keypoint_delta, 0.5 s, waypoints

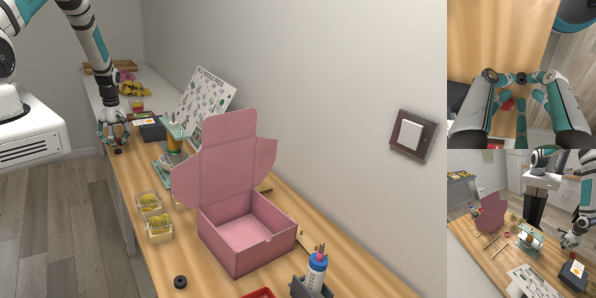R -404 548 1106, 0 100 0, -96 0 28, 42, tips 0 -29 147, 27 -9 146, 17 23 146, -17 23 146, -27 -9 146. Base. Camera 606, 1 46 89, 100 -3 0

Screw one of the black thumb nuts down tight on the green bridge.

R500541500504501498496501501t500501500i500500500m500500500r500500500l501500500 B500500500
